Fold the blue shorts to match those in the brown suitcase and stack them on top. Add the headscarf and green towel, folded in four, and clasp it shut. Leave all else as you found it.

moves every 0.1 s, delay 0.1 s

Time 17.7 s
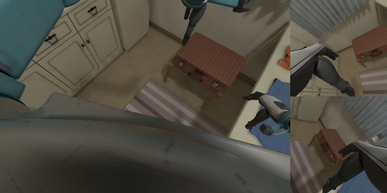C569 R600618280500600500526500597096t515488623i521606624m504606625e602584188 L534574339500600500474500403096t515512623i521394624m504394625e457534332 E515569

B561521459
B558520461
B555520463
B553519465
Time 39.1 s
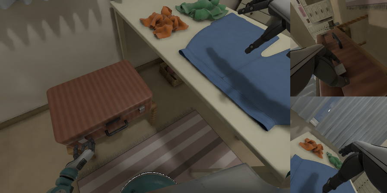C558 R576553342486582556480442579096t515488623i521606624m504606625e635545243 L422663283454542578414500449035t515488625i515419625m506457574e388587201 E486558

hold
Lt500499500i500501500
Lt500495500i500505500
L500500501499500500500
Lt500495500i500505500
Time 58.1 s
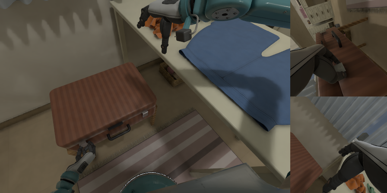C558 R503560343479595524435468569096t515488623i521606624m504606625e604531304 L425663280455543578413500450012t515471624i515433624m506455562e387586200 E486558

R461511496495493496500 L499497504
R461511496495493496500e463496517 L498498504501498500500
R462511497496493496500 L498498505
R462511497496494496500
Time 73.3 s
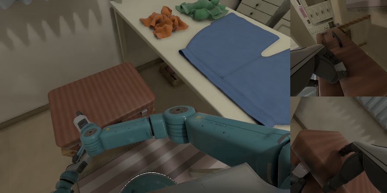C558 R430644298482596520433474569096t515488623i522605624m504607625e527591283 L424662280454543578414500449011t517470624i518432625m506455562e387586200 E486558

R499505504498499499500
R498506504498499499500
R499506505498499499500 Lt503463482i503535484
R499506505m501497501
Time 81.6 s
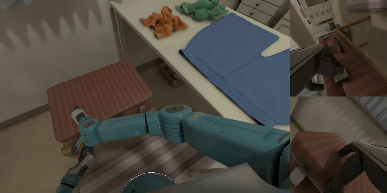C558 R425644305479596521433470568096t513488622i522606624m504604626e523589283 L426662277454543578414500449000t514457624i517445626m506457569e387586198 E486558

Lt501498499
Rm501499500 Li500503499m500500499
Rt502505501 Lm500500501
Rm501499500
Rm501500500
Rt502505501
hold
Rm501500501
Rt503505501m500501501
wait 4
Rt503504501
hold
hold
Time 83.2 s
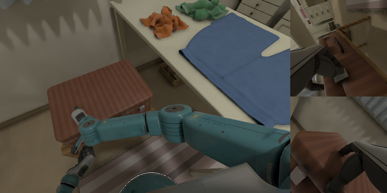C558 R425644305480596520433472568096t515489622i522606624m505607625e523589283 L426662277454543578414500449000t514458624i517446626m506456568e387586198 E486558

hold
Rt503505501
Rm500500499
hold
Rt503504501m499500500
hold
hold
Rm499499500
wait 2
L500498501t501501500i500499500m500500502
Rm500498501 L500496501t501505500i500496500m500500505
L500496501t500513500i499490500m500500506
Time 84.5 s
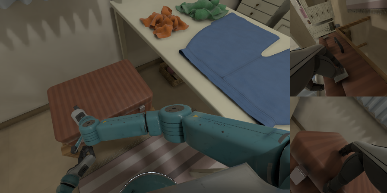C558 R425644305480596520432472568096t515489622i522606624m504607625e523589283 L426662277454543578414500449000t515458624i517446626m506457568e387586198 E486558

L500496501t500507500i499496500
L500496501t500509500i499493500
L500496501t500504500
L500496501t500508500i499491500
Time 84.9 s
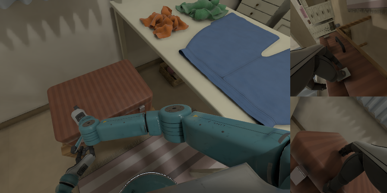C558 R425644305480596520433472568096t516489622i522606624m504607625e523589283 L426660277454543578414500449004t515467624i516439626m507457574e387585198 E486558

L500496501t500503500i499496500
L500496501500499500500t500507500i499493500
Rm500498500 L501495501t500503500i500497500
L501495501t500508500i500492500
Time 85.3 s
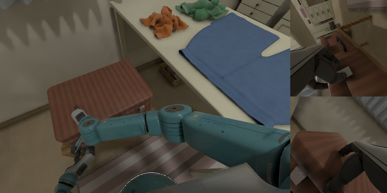C558 R425644305480596520433472568096t516489622i522606624m504607625e523589283 L426657278454543578414500449016t515475624i515431626m507456574e386584198 E486558

L500496501t500511501i500489500
Li500491500
Rm501497501
hold
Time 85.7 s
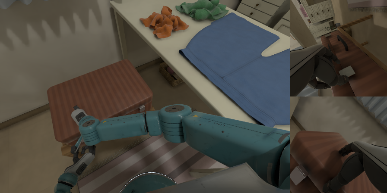C558 R425644305480596520433472568096t516489622i522606624m504607625e523589283 L426656278454543578414500449031t515485625i515421626m507456574e386584197 E486558

hold
Rm500497501
Rt502505501 Lt501500500i500501500
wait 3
Rt501505501
hold
L499500501
L498500503
L497499505
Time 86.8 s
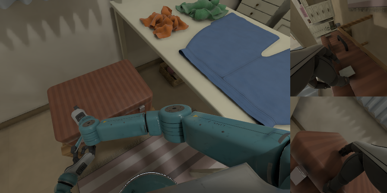C558 R425644305480596520433472568096t516489622i522606624m504607625e523589283 L426656278454543578414500449032t515486625i515421626m507456574e385584198 E486558

L497499505
L497499505
L497500505
Rm500496500 L497499505
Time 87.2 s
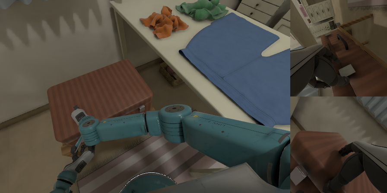C558 R425644305480596520433472568096t516489622i522606624m504607625e523589283 L425656281454543578414500449032t515486625i515421626m507456574e385583198 E486558

L497499505
L497499505
L497500505
L497499505
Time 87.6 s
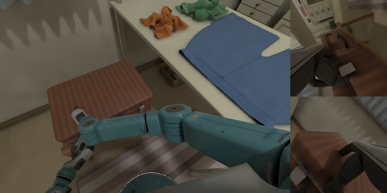C558 R425644305480596520433472568096t515489622i522606624m504606625e523589283 L424655283454543578414500449032t515486625i515421626m507456574e385583199 E486558

Rm500497501 L497499505
L497499505
L497500505
L497499504
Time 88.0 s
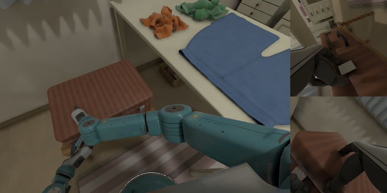C558 R425644305480596520433472568096t515489622i522606624m504606625e523589283 L423655285454543578414500449032t515486625i515421626m507456574e384583200 E486558

L498499503
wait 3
Lt500499500i500501500
Lt500495500i500505500
hold
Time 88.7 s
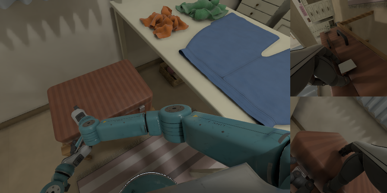C558 R425644305480596520433472568096t515489622i522606624m504606625e523589283 L422654286454543578414500449032t515486625i515421626m507456574e384583200 E486558

Lt500495500i500506500
Lt500495500i500506500
Lt500495500i500506500
Lt500495500i500507500
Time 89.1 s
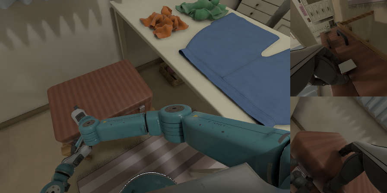C558 R425644305480596520433472568096t515489622i522606624m504606625e523589283 L422654286454543578414500449023t516480625i515427626m507456574e384583200 E486558

Lt500495500i500507500
Lt500495499i500507499
Lt500497499i500502499
Rt501505501 Lt500489497i501513496m500500499
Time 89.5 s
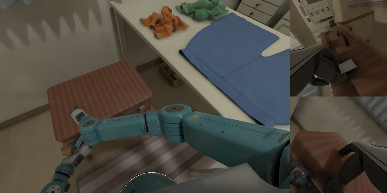C558 R425644305480596520433472568096t515489622i522606624m504606625e523589283 L422654286454543578414500449016t516476624i515432626m507456574e384583200 E486558

Lt502474492i504527490m500500497
Lt504462484i507539482
Lt503466487i506535485m500500497
L500499500t502472489i505530487m500500497
Lt503468487i506532485m500500497
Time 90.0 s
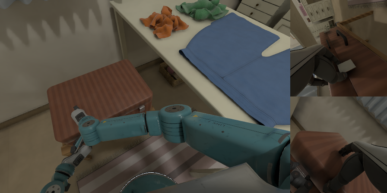C558 R425644305480596520433472568096t515489622i522606624m504606625e523589283 L422655286454543578414500449012t516473624i516435625m507456570e384583200 E486558

L500498499501500500500t504464484i507536482m500500497
Lm500500497
Lt504463483m500500497
Lm500500497
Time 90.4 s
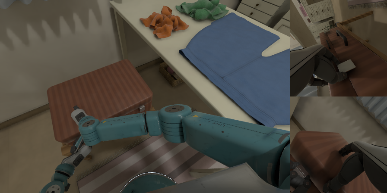C558 R425644305480596520433472568096t515489622i522606624m504606625e523589283 L422655286454543578414500449012t516473624i515435625m507456567e384583200 E486558

Lm500500497
hold
Rm500497501
Lm500499499
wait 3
Rm500498501
L501498499
L502498497
L503498496
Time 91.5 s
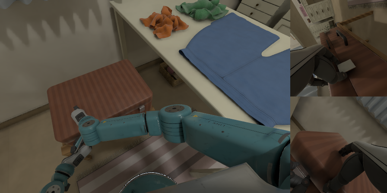C558 R425644305480596520433471568096t515489622i522606624m504606626e523589283 L422655286454542578414500449012t515473624i515435625m507455563e384583200 E486558

L504498495500499500500
L504498493
L505498492
Rm500498500 L506498492
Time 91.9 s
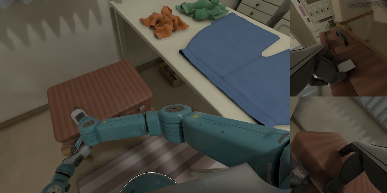C558 R425644305480596520433471568096t516488622i522606624m504606626e523589283 L422655285453542578414499448013t515473624i515435625m507455563e385583200 E486558

L507499492
L507499491500500499500
Rt500506501m499499500 L507499490
L507500490
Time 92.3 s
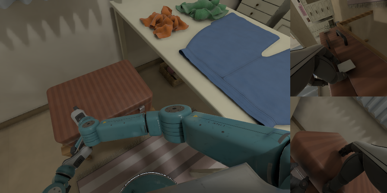C558 R425644305480596520433471568096t516487622i522606624m505606625e523589283 L423656283453543577414500448009t516471623i516438624m507455563e385583199 E486558

L505497495
Rt499506502m499500501
L505496496
hold
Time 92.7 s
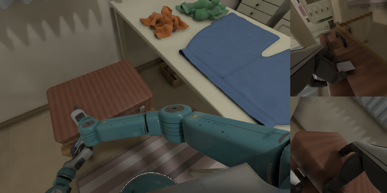C558 R425644305480596520433472568096t516486622i522606624m504606625e523589283 L423657282453542577415499448008t516470623i516438624m507455563e385584199 E486558

Rt499508502
hold
Rt499507501
Rm500499500
hold
Rt499507502
